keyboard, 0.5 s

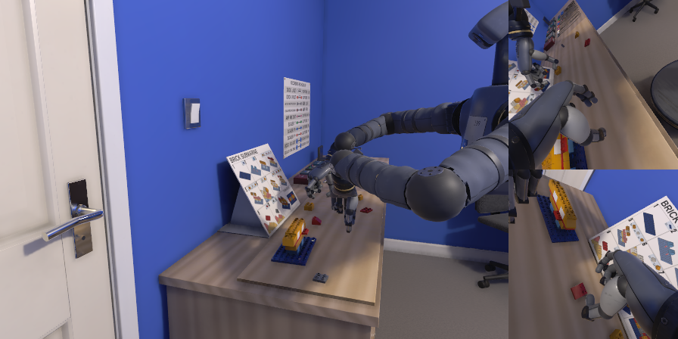R 231 336 1219, 0 100 1, -93 0 -37, 29, tips 15 17 107, 16 77 108, 6 44 74, -10 40 66, -22 39 60. L 273 350 992, 1 100 0, -28 0 -96, 51, tips 15 -14 124, 23 -79 125, 7 -80 125, -10 -41 66, -22 -39 59. Base. Camera 440, 0 18 98, 100 1 0

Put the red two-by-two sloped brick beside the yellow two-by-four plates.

R> d60 f2 w122 q23 L> a30 f7 w136
